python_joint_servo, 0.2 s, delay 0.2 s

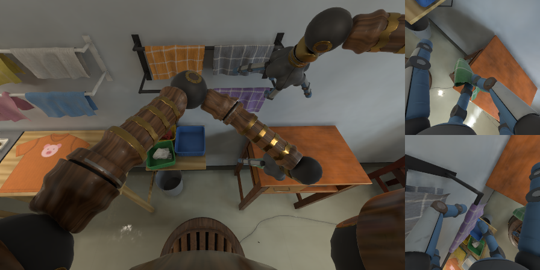R joints 69 109 -82 133 80 -70 -90, 631 -270 465, 50 1 -86, -82 33 -47, 44, tips 0 -31 179, 146 0 157, 0 32 179, -146 0 158. L joints -22 86 -110 102 -124 92 130, 443 -304 181, 53 0 -85, 85 2 53, 0, tips 0 10 182, 122 0 175, 0 -10 184, -120 0 176. Torso joints 406. Base. Head 0 54. Camera 109 -5 860, 58 0 -82, 0 -100 0
right.servo_j([1.211, 1.900, -1.439, 2.325, 1.400, -1.221, -1.574])
right.gripper.move(0.044)
right.move_thumb(0.000, -0.031, 0.179)
right.move_index(0.146, 0.000, 0.157)
right.move_middle(0.000, 0.032, 0.179)
right.move_ring(-0.146, 0.000, 0.158)
left.servo_j([-0.379, 1.501, -1.915, 1.772, -2.167, 1.599, 2.273])
left.gripper.move(0.000)
left.move_thumb(0.000, 0.010, 0.182)
left.move_index(0.122, 0.000, 0.175)
left.move_middle(0.000, -0.010, 0.184)
left.move_ring(-0.120, 0.000, 0.176)
torso.move(0.406)
base.move(0.000, 0.000, 0.000)
head.move(-0.002, 0.951)

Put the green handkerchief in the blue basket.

right.move_index(0.147, 0.000, 0.157)
right.move_ring(-0.146, 0.000, 0.157)
left.servo_j([-0.212, 1.534, -1.940, 1.936, -2.181, 1.584, 2.272])
left.move_thumb(0.000, -0.007, 0.172)
left.move_index(0.121, 0.000, 0.175)
left.move_middle(0.000, 0.015, 0.171)
left.move_ring(-0.119, 0.000, 0.176)
